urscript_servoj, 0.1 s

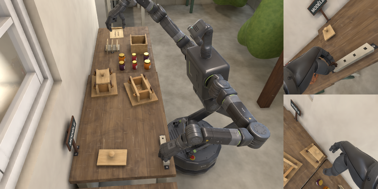R joints 148 33 -95 57 -77 93 -163, 558 -246 423, 0 1 -100, 99 17 0, 69, tips 15 5 125, 24 89 126, 6 89 125, -10 40 66, -21 39 59. L joints 110 95 -92 107 90 -62 3, 448 477 61, 0 0 -100, -99 17 0, 4, tips 15 -37 125, 24 -57 125, 6 -55 126, -10 -40 65, -21 -39 58. Torso joints 180. Base. Camera 693 1004 1035, -16 -71 -69, -97 23 -1
servoj([2.5758, 0.5782, -1.6610, 1.0009, -1.3456, 1.6299, -2.8415]) # right
rq_move(71) # right
set_thumb([0.015, 0.005, 0.125]) # right
set_index([0.024, 0.089, 0.126]) # right
set_middle([0.006, 0.089, 0.125]) # right
set_ring([-0.010, 0.040, 0.066]) # right
set_little([-0.021, 0.039, 0.059]) # right
servoj([1.9243, 1.6549, -1.5984, 1.8653, 1.5663, -1.0809, 0.0496]) # left
rq_move(245) # left
set_thumb([0.015, -0.037, 0.125]) # left
set_index([0.024, -0.057, 0.125]) # left
set_middle([0.006, -0.055, 0.126]) # left
set_ring([-0.010, -0.040, 0.065]) # left
set_little([-0.021, -0.039, 0.058]) # left
set_torso([0.180])
set_base([0.000, 0.000, 0.0000])

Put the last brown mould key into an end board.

set_ring([-0.010, 0.040, 0.065]) # right
set_little([-0.022, 0.040, 0.059]) # right
servoj([1.9251, 1.6534, -1.5967, 1.8645, 1.5665, -1.0831, 0.0506]) # left
rq_move(255) # left
set_thumb([0.017, -0.053, 0.119]) # left
set_index([0.023, -0.051, 0.124]) # left
set_middle([0.006, -0.046, 0.122]) # left
set_ring([-0.010, -0.040, 0.062]) # left
set_little([-0.020, -0.040, 0.056]) # left
set_base([0.000, 0.000, -0.0002])
